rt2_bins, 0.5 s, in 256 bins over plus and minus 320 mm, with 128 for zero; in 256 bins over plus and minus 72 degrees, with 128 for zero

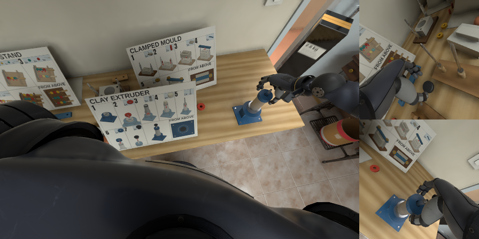R 538 -221 200, 0 0 -100, 77 64 0, 61, tips 15 9 124, 23 85 126, 6 84 125, -10 41 64, -22 39 58. L 133 679 70, 0 0 -100, -99 16 0, 45, tips 15 -17 125, 23 -77 126, 6 -77 125, -10 -40 66, -22 -39 59. Base. Head 18 68. Camera 104 18 760, 36 12 -93, 31 -95 0

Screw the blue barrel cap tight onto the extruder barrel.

0 128 128 128 128 128 187 95 128 128 128 128 128 128 128 128 128 128 128 129 128 128 129 128 128 128 128 128 128 135 128 128 128 128 128 128 128 128 128 128 128 128 128 128 128 128 128 128 128 128
